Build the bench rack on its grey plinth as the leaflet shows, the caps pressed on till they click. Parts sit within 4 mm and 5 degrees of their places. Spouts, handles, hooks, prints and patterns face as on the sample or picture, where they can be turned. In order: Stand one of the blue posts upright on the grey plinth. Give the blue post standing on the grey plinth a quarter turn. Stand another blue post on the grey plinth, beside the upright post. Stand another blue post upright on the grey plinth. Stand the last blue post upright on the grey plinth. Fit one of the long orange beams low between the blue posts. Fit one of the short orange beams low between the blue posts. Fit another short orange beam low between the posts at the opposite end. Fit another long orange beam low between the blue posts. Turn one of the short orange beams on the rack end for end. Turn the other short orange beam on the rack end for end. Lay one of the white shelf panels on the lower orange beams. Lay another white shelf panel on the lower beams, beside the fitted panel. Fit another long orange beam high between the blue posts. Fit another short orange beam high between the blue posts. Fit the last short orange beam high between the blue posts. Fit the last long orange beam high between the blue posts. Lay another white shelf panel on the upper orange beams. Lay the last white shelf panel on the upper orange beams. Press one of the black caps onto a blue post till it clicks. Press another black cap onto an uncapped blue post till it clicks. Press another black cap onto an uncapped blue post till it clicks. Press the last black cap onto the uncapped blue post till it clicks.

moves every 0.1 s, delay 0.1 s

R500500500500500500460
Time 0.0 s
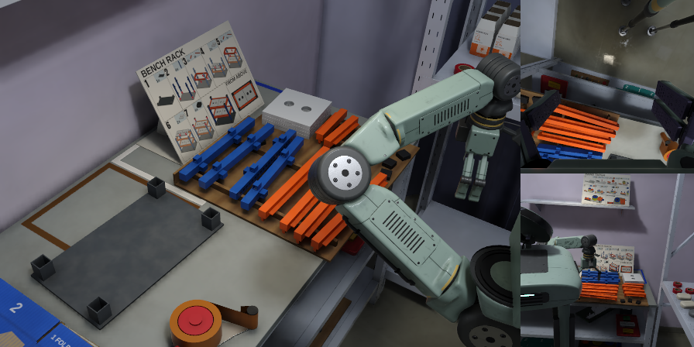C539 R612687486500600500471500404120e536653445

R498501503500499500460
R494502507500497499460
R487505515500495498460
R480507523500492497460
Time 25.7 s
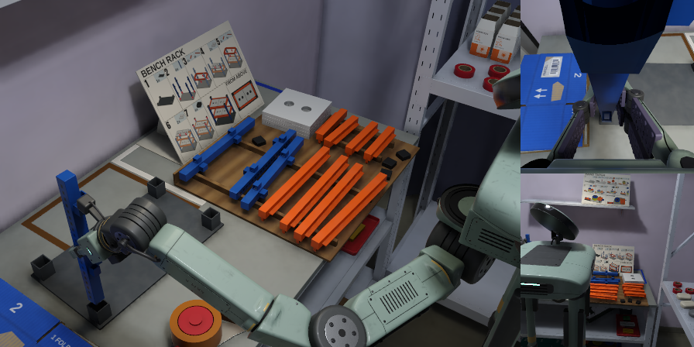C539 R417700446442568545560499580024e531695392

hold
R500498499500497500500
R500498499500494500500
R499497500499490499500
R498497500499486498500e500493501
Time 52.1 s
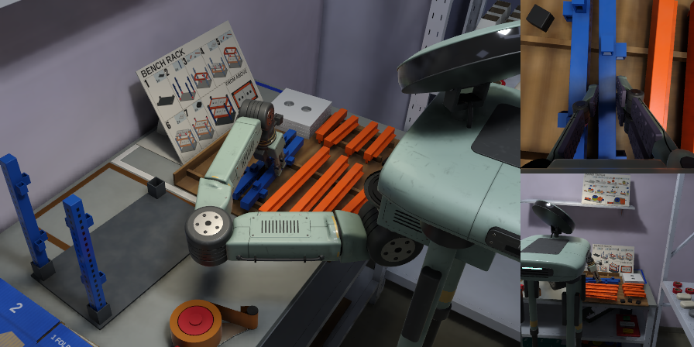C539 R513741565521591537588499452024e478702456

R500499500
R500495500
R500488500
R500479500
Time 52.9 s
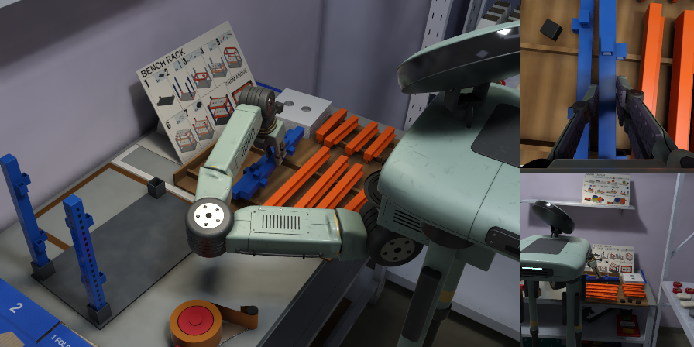C539 R513731565520591537588500452024e478697457

hold
hold
hold
R497496499501501502500
R493492498501504505500
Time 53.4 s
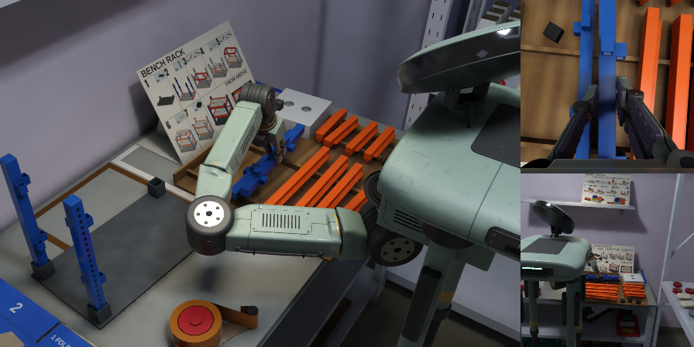C539 R513730565520591537588499452024e478696457

R486487496501507509500
R481482495501510512500
R476477493501512515500
R472475492501514518500
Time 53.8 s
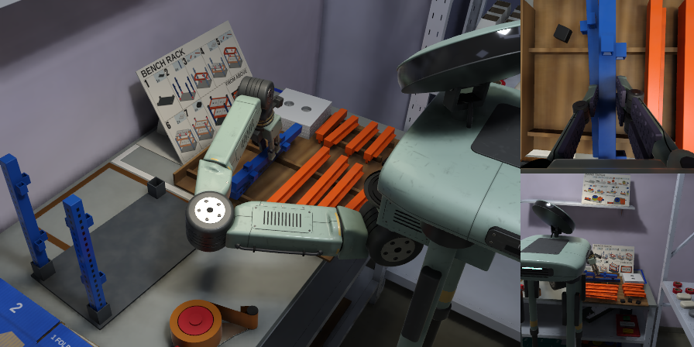C539 R507725563513592536582511444024e478691456

R469475492501515520500
R469476493501515520500
R470478492500514520500
R470479492500514520500
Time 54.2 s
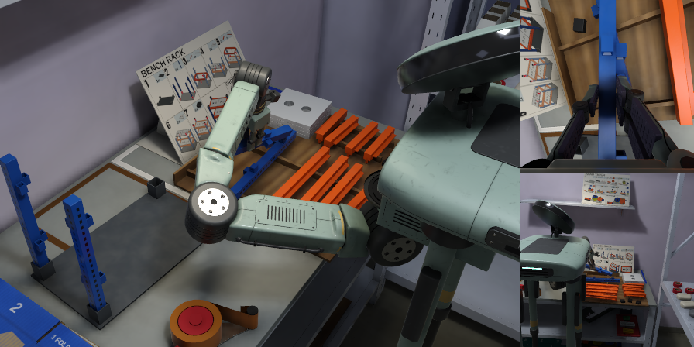C539 R496716560497593536564529429024e479683453

R469480492499514521500
R469482492499513521500
R469483492498513521500e503493487
R470485492497513520500e503495487
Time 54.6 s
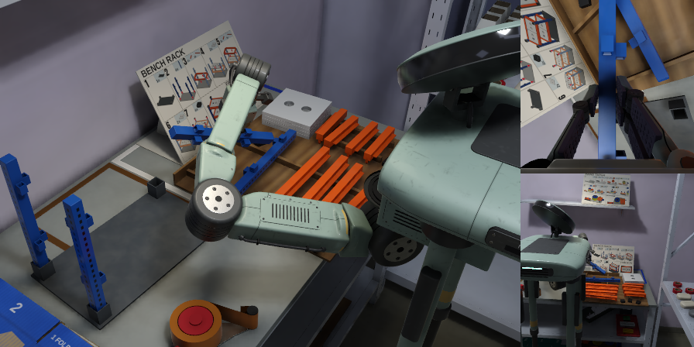C539 R483707557477590538536544418024e481677448

R470486492497513520500
R471487492497513521500
R471488492496512521500
R471489492495512521500
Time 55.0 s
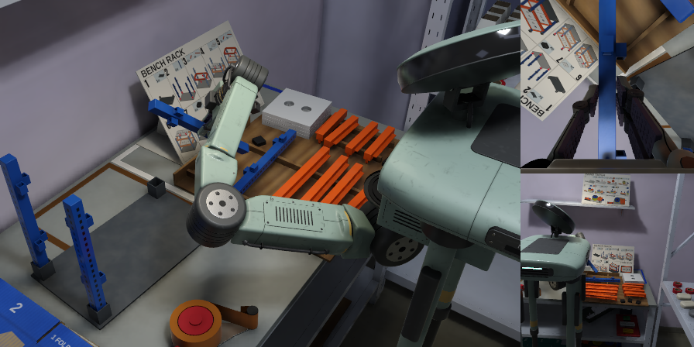C539 R468701553456580541501546411024e482674442

R472490492495512521500
R472490492495512520500
R474491492495512520500
R474492492494512520500
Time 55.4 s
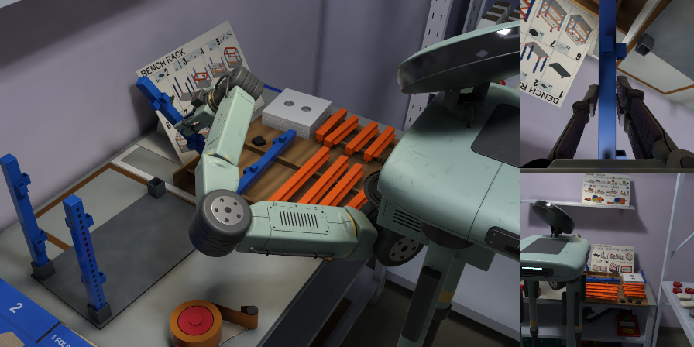C539 R457697550442569543475536410024e485673434

R476492492495511520500
R476492492495510519500
R479493493496509517500
R483495494496508515500
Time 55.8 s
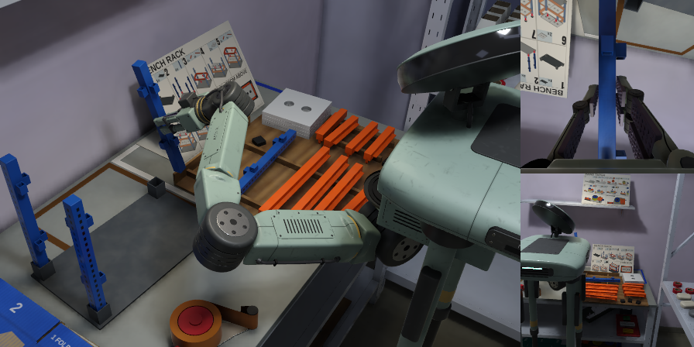C539 R444694547431552550449514415024e487673426

R487496495497506511500
R492496496498504507500
R497497498
hold
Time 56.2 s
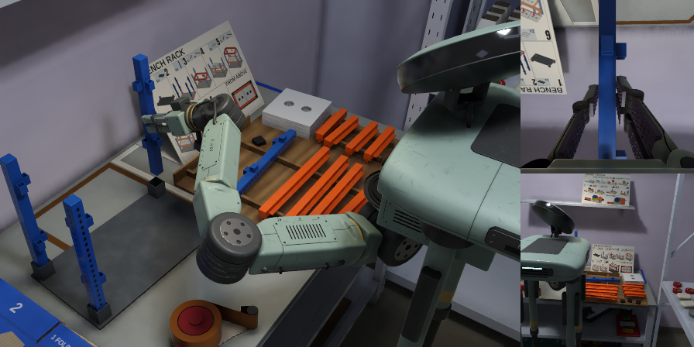C539 R438692545428543554440500420024e489674422

R500499500501500501500
hold
hold
hold
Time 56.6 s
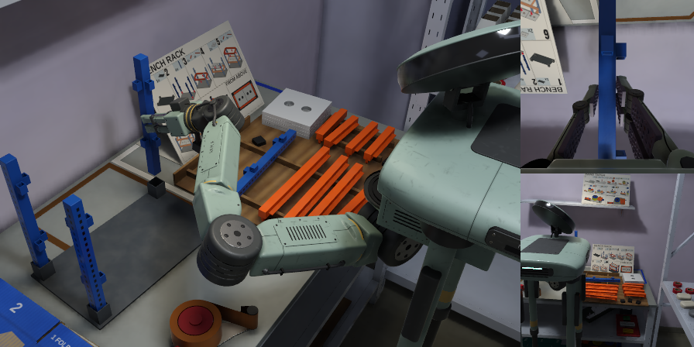C539 R438692544427542554440500420024e489675421

hold
hold
R501498500
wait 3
R500505499
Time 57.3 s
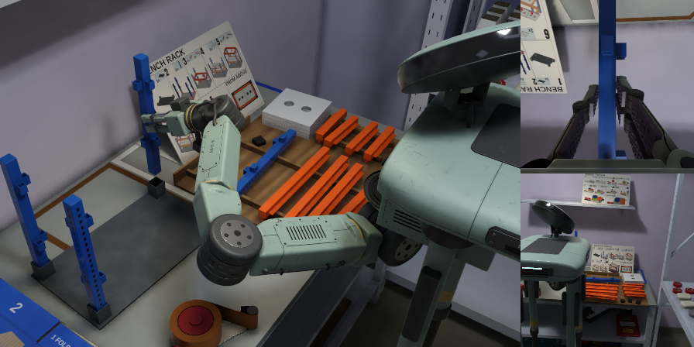C539 R438692545427542554440500420024e489675421

R500512499
R500518500
R501520500
R501519500
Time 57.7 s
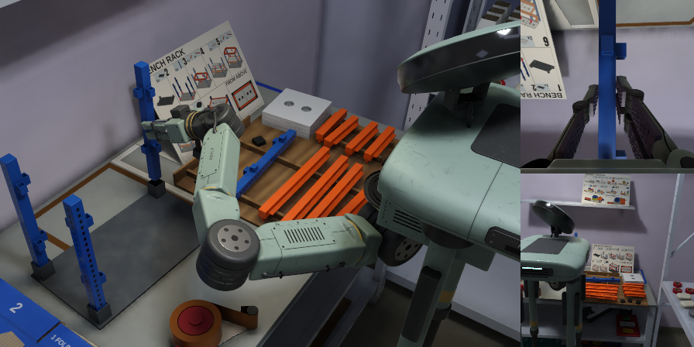C539 R438697544427542554440500420024e489677421

R500518499
R500517500
R500517500
R501515500
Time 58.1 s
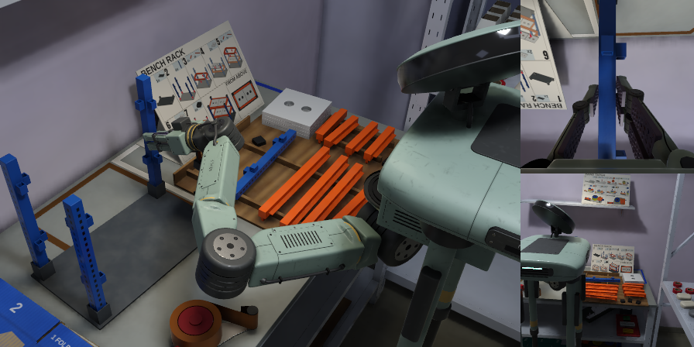C539 R438707545427542555440500420024e488682421

R501512500
R501506500
hold
hold
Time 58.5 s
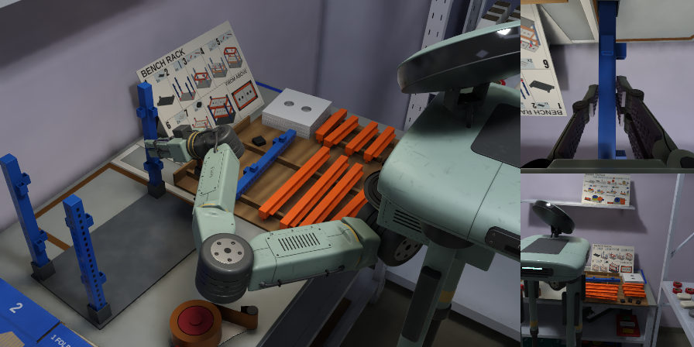C539 R438711545427542554440500420024e487686421

hold
R500500500500500500514
hold
hold
hold
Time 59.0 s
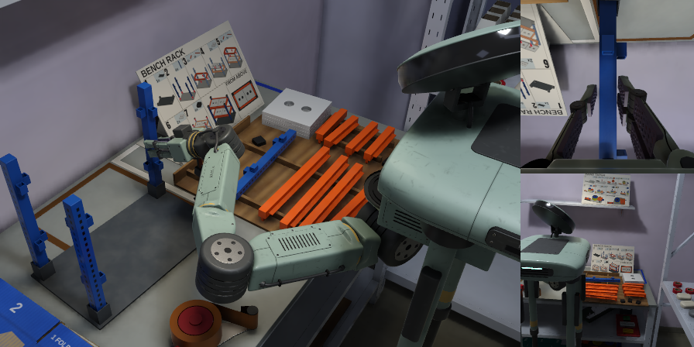C539 R438711545427542554440500420030e487686421

hold
hold
R502499498
R506496495e502502494
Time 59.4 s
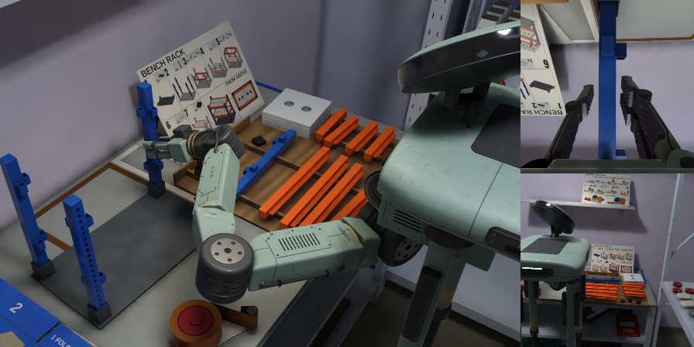C539 R438711545427542554440500420039e487686421

R512493490e505498490
R518490486e508495486
R522488487499499498500e508487490
R524491491498496495500e504482500
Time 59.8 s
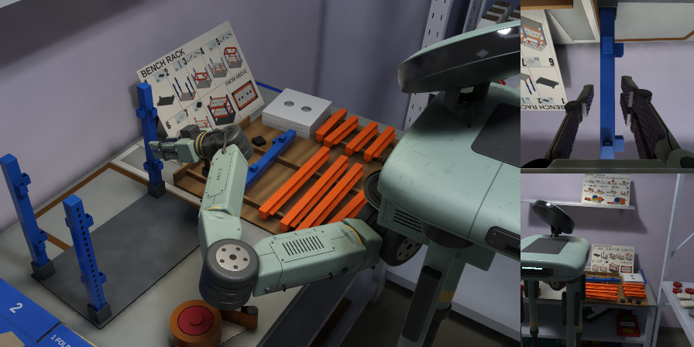C539 R444708540427542554440500420039e489685417

R525495498496492491500e497477517
R526499505493487487500
R527502509492484485500
R529503511492483484500
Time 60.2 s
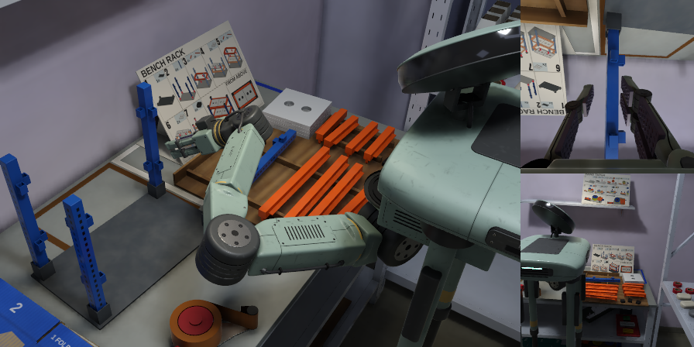C539 R455706540428556541452502412039e488676422

R529504512493482485500
R530505513494480486500
R529506514495479488500
R530506515495478489500
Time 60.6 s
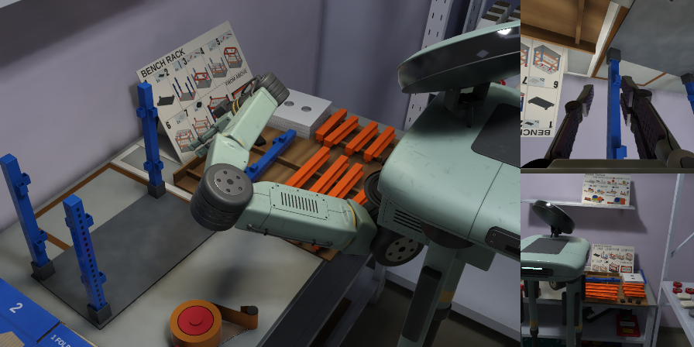C539 R468708545434574515479501402039e485666445

R530507515496477491500
R530508517497477493500
R529510518498477494500
R529512519499476495500e511499549
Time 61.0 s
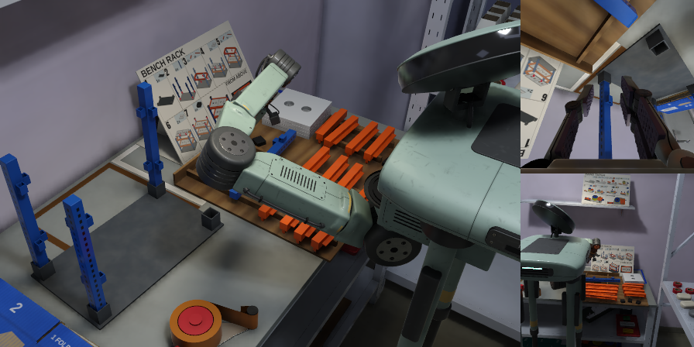C539 R479711551442581493508497400039e485663469

R527515520500476496500e514497546
R526515521501477497500
R525516521501476498500e515505542
R524518522501476499500e518502539
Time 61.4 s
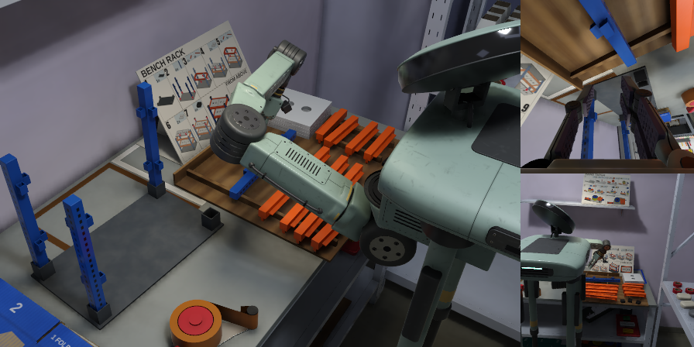C539 R492717560455585471547495412039e491663490

R522516521501477501500e518504536
R521514520502477502500e517508533
R518513518502479502500e517504527
R515510517501482503500e518501524
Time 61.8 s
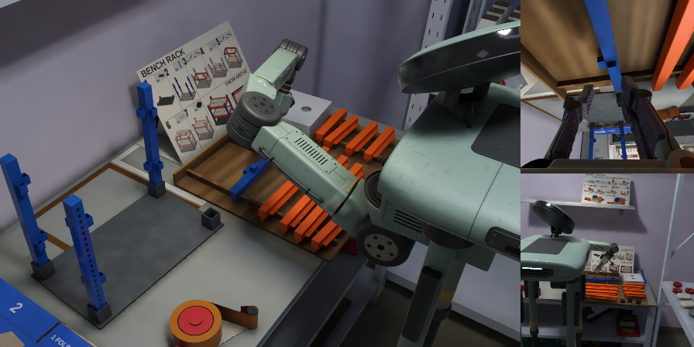C539 R502724569466584458575497434039e498665506

R512507514501486503500
R508505509501491501500
R505503505501494501500
hold
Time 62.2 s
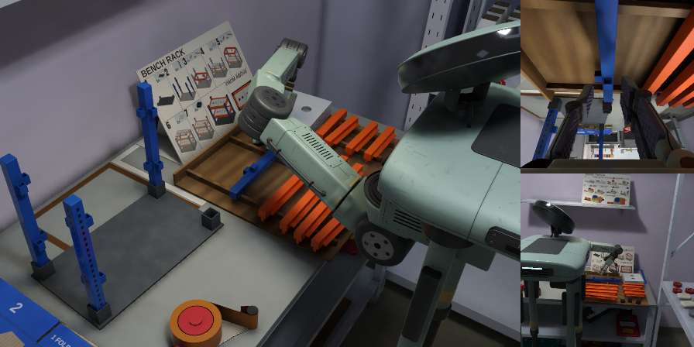C539 R506727575472584453586500449039e504667515

R501500500500500500500
hold
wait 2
R499505500
R499510500
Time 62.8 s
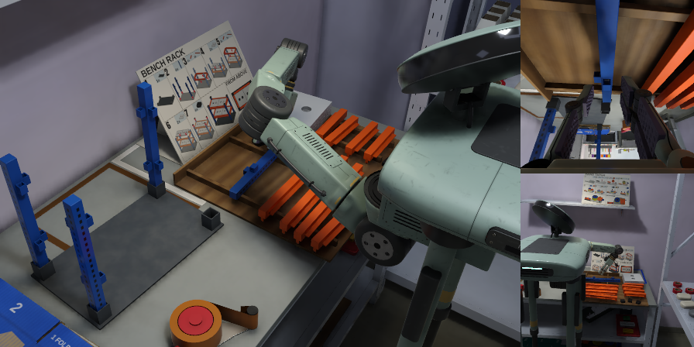C539 R507727575472584453587500450039e505667516

R499517500
R500521500
R500522500
R500520500e501503503
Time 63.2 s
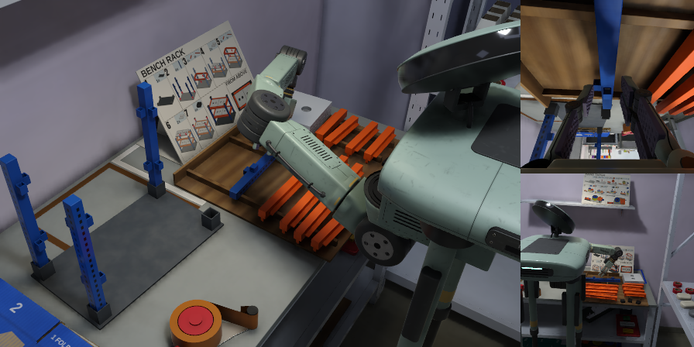C539 R506734575472584453586500450039e504670516

R500518501e504497503
R500516500e503499503
R500514500
R500511500
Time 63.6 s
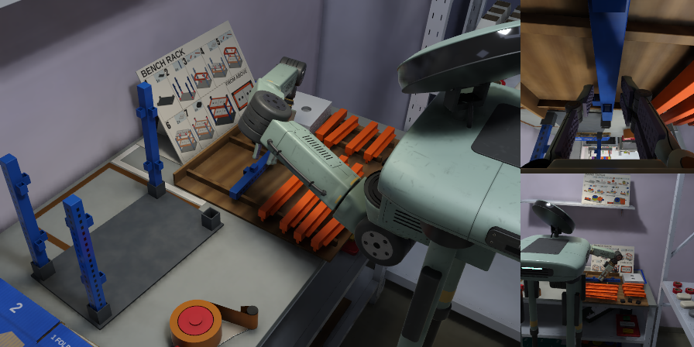C539 R506742575472584453586500450039e505671517

R500506500
hold
hold
R500500500500500499476
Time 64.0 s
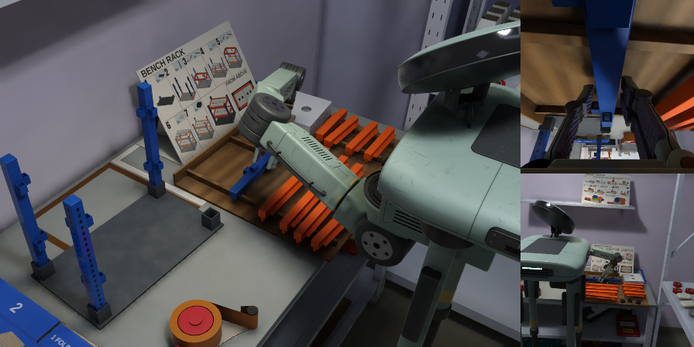C539 R506745575472584453586500450039e504673518

hold
R500500500500500500500
hold
hold
